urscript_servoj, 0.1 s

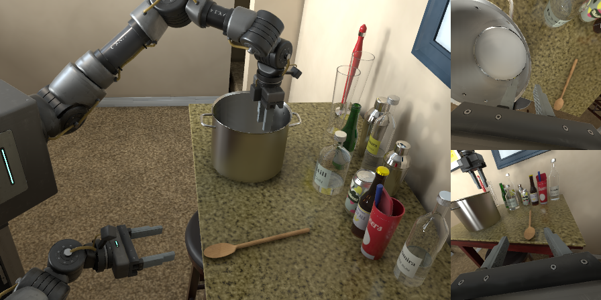R joints 74 1 -107 111 19 -46 -110, 434 237 104, 43 89 -17, 90 -44 0, 73. L joints -19 132 -1 80 -72 43 -31, 413 652 225, 0 0 -100, 82 -58 0, 33. Torso joints 778. Camera 922 -216 865, -47 65 -60, 78 62 5
servoj([1.2947, 0.0253, -1.8752, 1.9363, 0.3255, -0.8041, -1.9194]) # right
rq_move(87) # right
servoj([-0.3390, 2.2989, -0.0195, 1.3909, -1.2496, 0.7488, -0.5437]) # left
rq_move(179) # left
set_torso([0.778])

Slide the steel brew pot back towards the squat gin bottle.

servoj([1.2939, 0.0237, -1.8757, 1.9351, 0.3256, -0.8046, -1.9199]) # right
servoj([-0.2529, 2.3609, -0.0762, 1.4513, -1.2516, 0.8054, -0.5229]) # left
